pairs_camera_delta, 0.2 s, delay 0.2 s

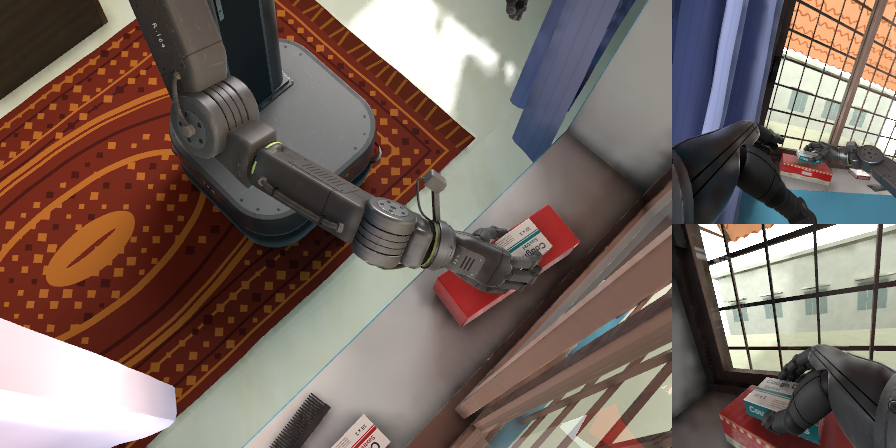R 245 30 968, 68 -16 72, 64 60 -48, 43, tips 13 11 104, 18 65 106, 4 68 106, -10 66 102, -23 64 92. L 198 -309 988, -39 91 11, -80 -40 44, 81, tips 13 10 103, 18 -89 104, 3 -89 105, -11 -90 102, -24 -88 86. Camera 1004, 0 -37 -93

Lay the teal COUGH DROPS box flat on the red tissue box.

R: position x=+2 y=+2 z=+6 rotation rx=-0.1 ry=+0.1 rz=+0.3 grip=-15 thumb thumb_x=-1 thumb_y=+12 thumb_z=-1 index index_x=+0 index_y=+0 index_z=+0 middle middle_x=+0 middle_y=-9 middle_z=-2 ring ring_x=+0 ring_y=-2 ring_z=+0 little little_x=+0 little_y=+0 little_z=+0 | L: position x=+0 y=+0 z=+0 rotation rx=+0.0 ry=+0.0 rz=+0.0
